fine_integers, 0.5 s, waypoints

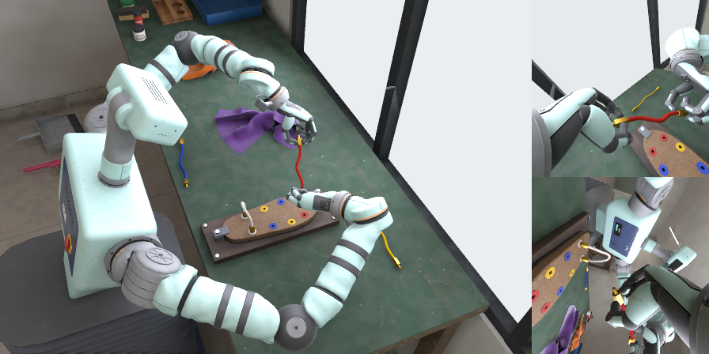R 525 -118 163, 6 89 -45, -95 19 24, 9, tips 15 23 91, 15 55 92, 6 36 62. L 564 -23 221, -11 -41 -91, -96 27 0, 3, tips 14 -27 91, 15 -48 92, 6 -38 52. Base. Camera 149 -820 1084, 25 62 -74, 93 -38 0
52499,-11801,16313,-12823,18190,10615,941,1472,2343,9096,1453,5461,9151,559,3627,6217,56392,-2342,22084,16777,-22033,3695,325,1400,-2690,9112,1531,-4785,9189,565,-3765,5239,0,0,0

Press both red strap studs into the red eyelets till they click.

52948,-11785,15836,-10523,17261,4498,916,1463,2331,9092,1443,5497,9191,559,3638,6163,56356,-2366,22059,16778,-22032,3694,0,1654,-3917,8485,1820,-3567,8387,563,-3767,5229,-6,16,1
